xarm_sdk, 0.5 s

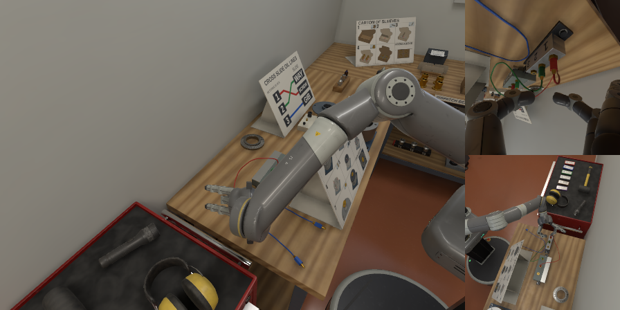R 574 396 122, 60 -46 -66, 63 78 4, 30, tips 0 -25 158, 30 124 158, 0 28 160, -30 125 157. Camera 156 743 783, 61 -44 -66, -61 -79 -4
arm.set_servo_cartesian([573.8, 395.9, 122.0, 176.6, 49.0, 138.4])
arm.set_gripper_position(170)
arm.move_thumb(0.0, -25.4, 157.7)
arm.move_index(30.3, 123.6, 158.1)
arm.move_middle(0.0, 28.4, 159.8)
arm.move_ring(-30.3, 124.8, 156.9)

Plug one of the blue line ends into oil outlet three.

arm.set_servo_cartesian([553.0, 418.6, 133.1, 141.5, 40.3, 119.3])
arm.set_gripper_position(145)
arm.move_thumb(0.0, -26.4, 158.3)
arm.move_index(30.3, 124.9, 156.8)
arm.move_middle(0.0, 24.4, 159.8)
arm.move_ring(-30.3, 125.0, 156.9)
